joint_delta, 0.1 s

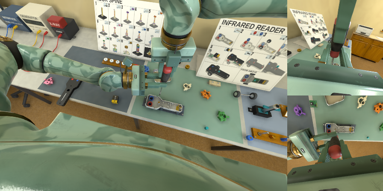R joints 110 12 -98 105 -107 99 -134, 379 2 1050, -4 -2 -100, 25 -97 1, 28. L joints 74 50 -109 123 -93 -22 -19, 377 4 1004, 27 -96 -6, -96 -27 -1, 27. Torso joints 346. Base. Camera 124 16 1361, 43 11 -90, 25 -97 0

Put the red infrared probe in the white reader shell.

R501500500498501501498522 L500500500500499500500473 B500500500
